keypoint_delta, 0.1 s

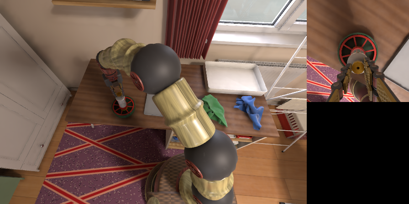R -214 733 491, 0 100 0, 89 0 46, 28. Camera 929, 0 86 50, 100 0 0

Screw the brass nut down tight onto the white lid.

R500507500511500506489500494
